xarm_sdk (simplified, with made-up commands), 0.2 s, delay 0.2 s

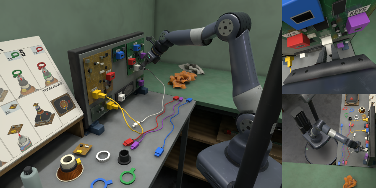R 643 226 210, 50 42 -76, 65 -76 1, 17. Camera -342 629 552, 84 -34 -44, -37 -93 0
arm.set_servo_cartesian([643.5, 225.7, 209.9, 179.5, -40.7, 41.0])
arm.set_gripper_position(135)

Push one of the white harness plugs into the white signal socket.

arm.set_servo_cartesian([643.0, 224.9, 210.0, 179.5, -40.6, 41.5])
arm.set_gripper_position(228)
